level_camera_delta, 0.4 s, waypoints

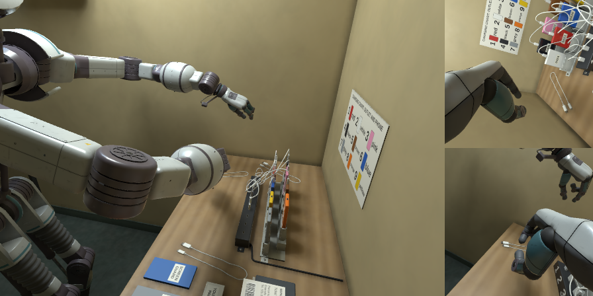R -58 591 983, -18 90 38, 13 -36 92, 8, tips 24 38 133, 26 79 135, 9 54 93. L 132 415 1230, 50 76 41, -76 16 63, 10, tips 21 -37 153, 23 -80 155, 9 -54 93. Base. Camera 718, 1 44 90, 100 -2 0

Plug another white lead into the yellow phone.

R496568637464473476501i500500500m500500500 L500500500500500500499t500500500i500500500m500500500 B500500500
